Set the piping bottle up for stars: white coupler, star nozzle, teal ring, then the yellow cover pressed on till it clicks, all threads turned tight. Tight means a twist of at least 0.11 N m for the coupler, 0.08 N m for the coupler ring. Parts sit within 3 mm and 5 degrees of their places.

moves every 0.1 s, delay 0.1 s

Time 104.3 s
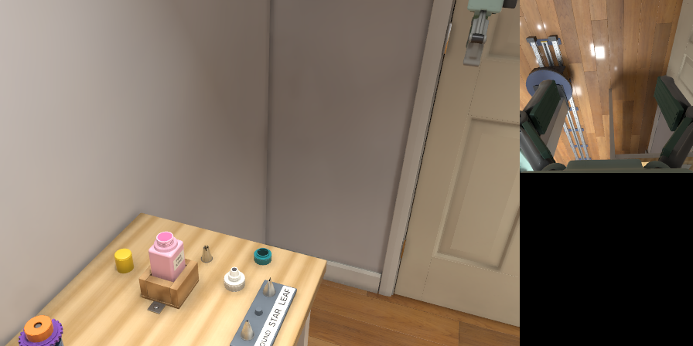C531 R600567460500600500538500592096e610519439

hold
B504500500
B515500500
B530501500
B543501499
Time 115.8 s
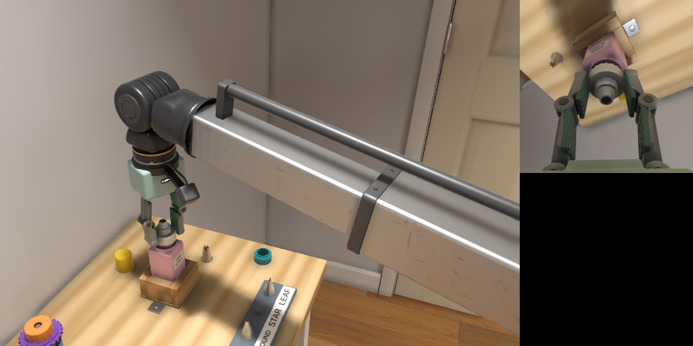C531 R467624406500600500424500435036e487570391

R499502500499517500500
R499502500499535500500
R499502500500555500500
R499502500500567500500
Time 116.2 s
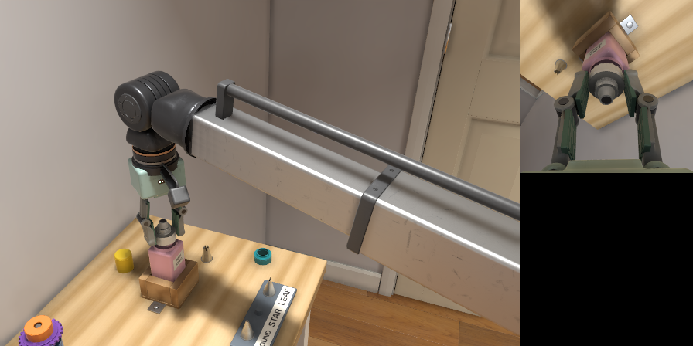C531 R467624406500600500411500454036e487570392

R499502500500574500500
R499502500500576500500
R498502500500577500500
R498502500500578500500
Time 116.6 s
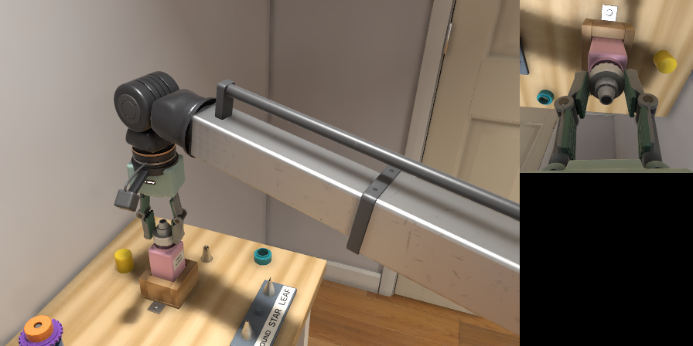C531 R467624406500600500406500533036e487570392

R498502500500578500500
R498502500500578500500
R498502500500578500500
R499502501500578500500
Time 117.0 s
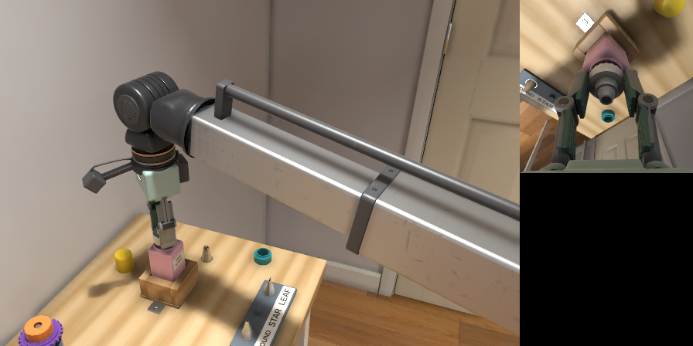C531 R466624406500600500455500589036e487570392

R499502501500578500500
R499502501500578500500
R499502501500578500500
R499502501500578500500
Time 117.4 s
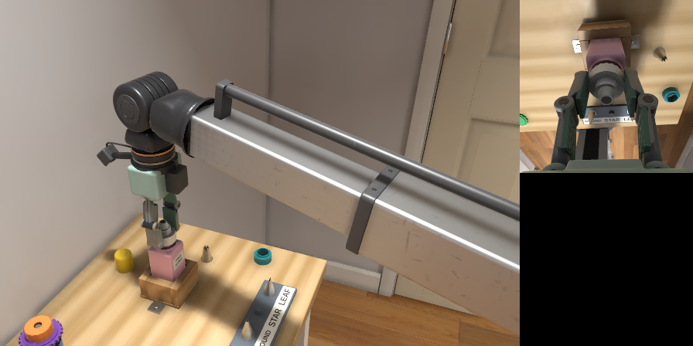C531 R466624406500600500540500592036e486570392

R499502501500578500500
R499502500500579500500
R499502500500579501500
R500502500500578501500
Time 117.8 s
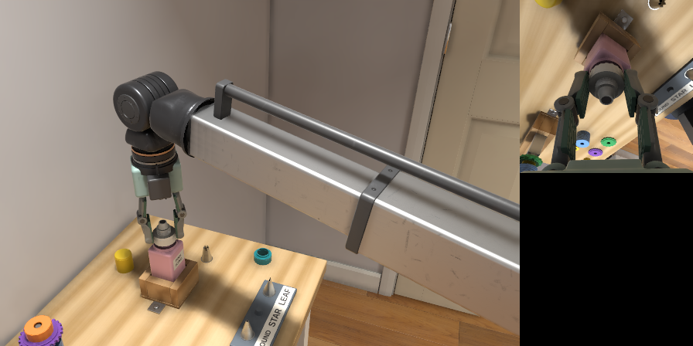C531 R466624406501600500599499517036e486570392

R500502500500578500500
R500502500500578500500
R500502500500578500500
R500502500500578500500
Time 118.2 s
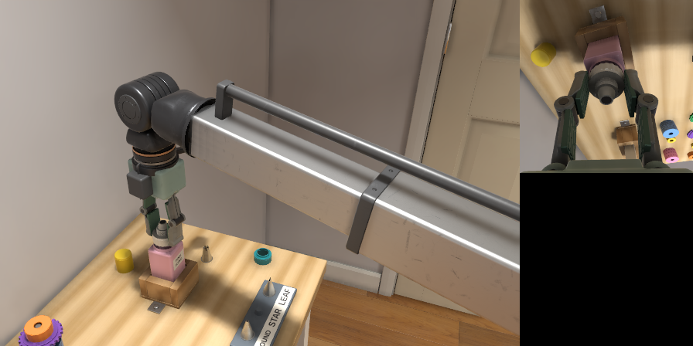C531 R467624406500600500582499443036e487570392

R500502500500578500500
R499502500500576500500
R499502500500564500500
R499502500500548500500
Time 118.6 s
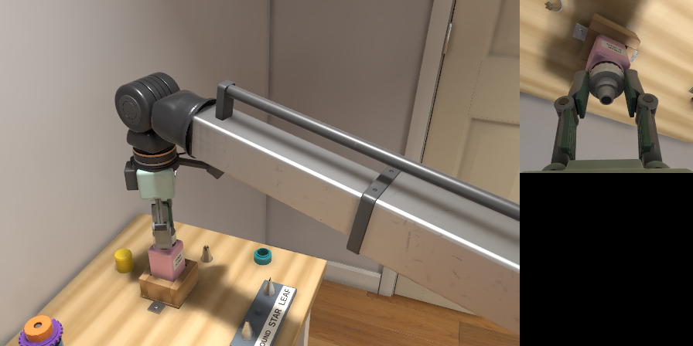C531 R467624406500600500500500400036e487571392

R500502500500529500500
hold
hold
hold
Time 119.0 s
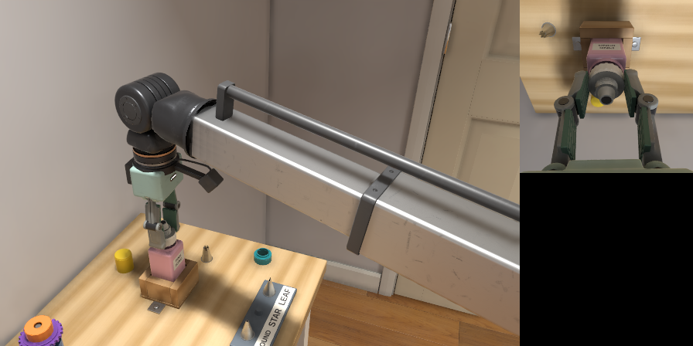C531 R467624406500600500467500406036e487571392

hold
R499502501500500500510
hold
hold
hold
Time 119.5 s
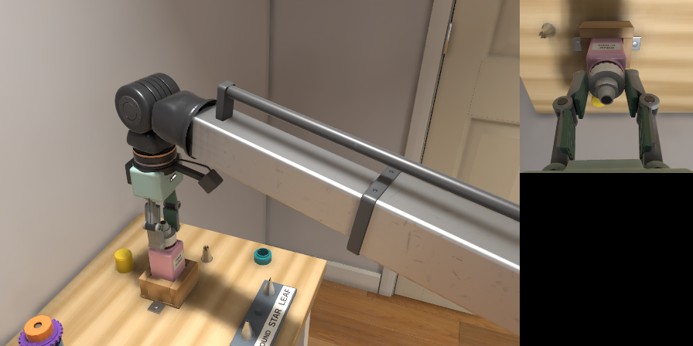C531 R467625406500600500467500406045e487571392

R500500500500498500500
R500500500500484500500
R500500500500467500500
R500500500500448500500
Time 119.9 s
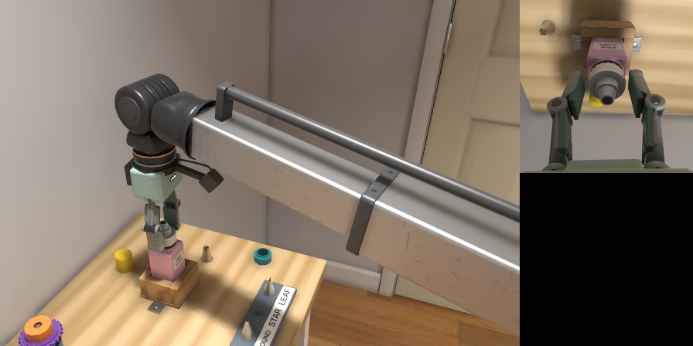C531 R467625406500600500475500403047e487571392

R500499500500436500500
R500499500500429500500
R500499500500427500500
R500500500500426500500
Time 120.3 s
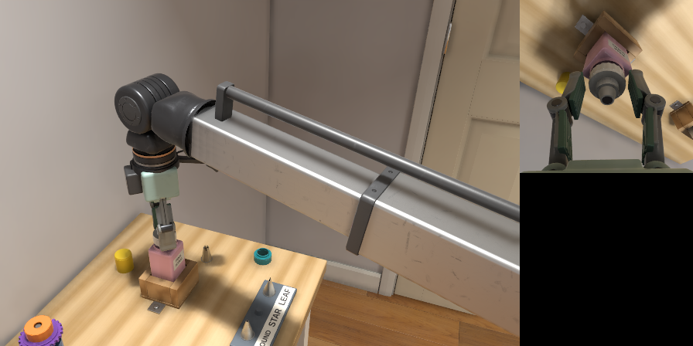C531 R467625406500600500544500410047e487571392

R499500500500425500500
R499500500500425500500
R499500500500425500500
R500499500500426500500
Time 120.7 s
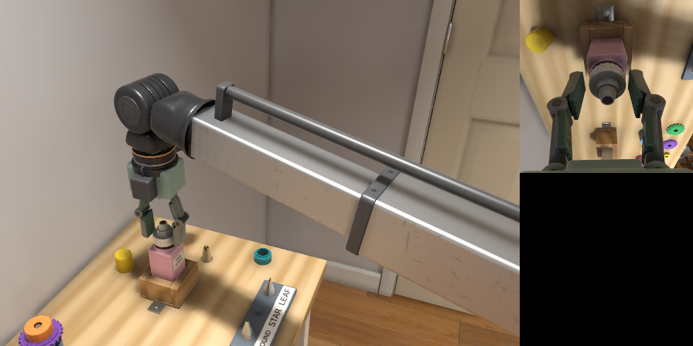C531 R466625406500600500593500464047e487571392

R500499500500426500500
R500499500500425500500
R500500500500425500500
R500500500500425500500
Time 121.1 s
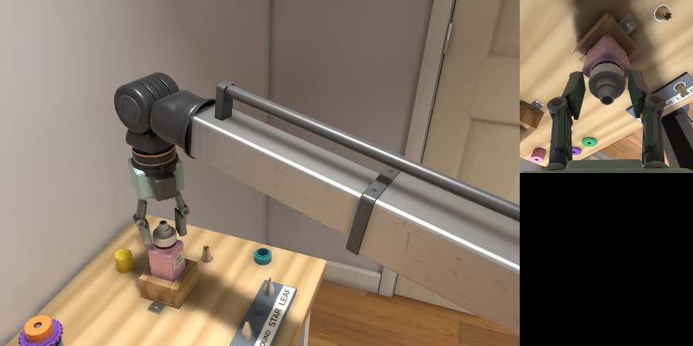C531 R466624406500600500584500555047e487571392

R500500500500425500500
R500500500500425500500
R500500500500426500500
R500500500500426500500
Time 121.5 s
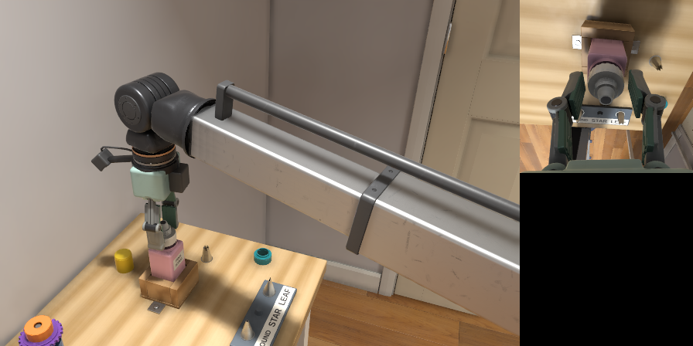C531 R466624406500600500524500597047e487571392

R500500500500426500500
R500500500500425500500
R500500500500425500500
R500500500500425500500
